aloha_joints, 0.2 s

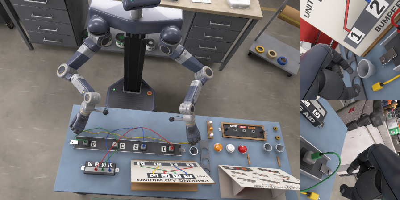R joints 41 60 -71 91 14 -91 35, 586 -278 132, 2 -40 -92, 99 -15 8, 13, tips 15 27 124, 15 67 126, 6 44 74, -10 40 66, -21 39 59. L joints 61 67 -83 86 27 -68 27, 589 414 104, 4 40 -91, -99 -10 -8, 13, tips 15 -27 124, 15 -67 126, 7 -43 74, -10 -40 66, -21 -39 59. Torso joints 556. Base. Camera 974 30 1348, -45 8 -89, -5 99 11
[1.072, 1.170, -1.443, 1.500, 0.473, -1.182, 0.465, 0.14, 0.015, -0.027, 0.124, 0.015, -0.067, 0.126, 0.007, -0.043, 0.074, -0.010, -0.040, 0.066, -0.021, -0.039, 0.059, 0.709, 1.051, -1.243, 1.597, 0.246, -1.590, 0.616, 0.14, 0.015, 0.027, 0.124, 0.015, 0.067, 0.126, 0.006, 0.044, 0.074, -0.010, 0.040, 0.066, -0.021, 0.039, 0.059, 0.556, 0.000, 0.000, 0.000]

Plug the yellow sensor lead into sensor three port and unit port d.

[1.050, 1.153, -1.528, 1.484, 0.350, -1.180, 0.456, 0.13, 0.016, -0.027, 0.124, 0.015, -0.066, 0.126, 0.006, -0.043, 0.073, -0.010, -0.040, 0.066, -0.021, -0.039, 0.059, 0.719, 1.021, -1.360, 1.603, 0.149, -1.609, 0.589, 0.13, 0.015, 0.027, 0.124, 0.015, 0.067, 0.125, 0.006, 0.044, 0.074, -0.010, 0.040, 0.066, -0.022, 0.040, 0.059, 0.556, 0.000, 0.000, 0.000]
